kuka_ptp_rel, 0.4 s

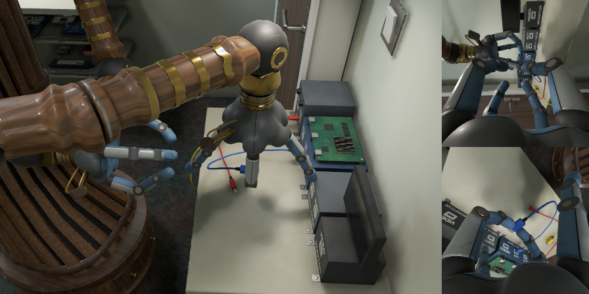R joints 36 82 -92 93 82 -88 -46, 727 -146 101, 0 0 -100, -23 97 0, 11, tips 0 -15 161, 125 0 174, 0 16 161, -123 0 174. L joints -21 23 -61 97 -71 -102 118, 562 -188 138, 96 27 -4, 17 -69 -71, 48, tips 0 34 179, 34 0 179, 0 -34 178, -34 0 178. Torso joints 336. Camera 834 -668 679, -23 69 -69, 95 31 0

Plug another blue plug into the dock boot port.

R: PTP_REL {A1 -0.41, A2 -0.02, A3 0.10, A4 -0.36, A5 -0.03, A6 0.14, A7 -2.25}
R: GRIP(0.0)
L: PTP_REL {A1 0.02, A2 0.07, A3 0.03, A4 -0.07, A5 0.08, A6 0.05, A7 0.02}
L: GRIP(47.8)
